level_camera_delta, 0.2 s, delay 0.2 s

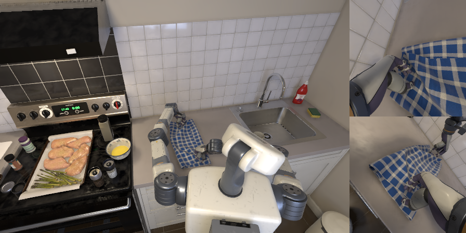R 146 951 748, 3 100 -4, -53 5 84, 24, tips 15 27 125, 24 66 125, 6 66 125, -10 40 66, -22 39 60. L 24 950 1085, -9 99 -8, -65 -12 -75, 24, tips 15 -28 124, 23 -66 125, 6 -66 125, -10 -40 67, -22 -39 60. Base. Camera 1878, -1 62 78, 100 2 0

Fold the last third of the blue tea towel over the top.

R503501486500511500501t500500500i501500500m500501500r500500499l501500500 L503500511500490500499t500500500i501500501m500500500r500500500l500500500
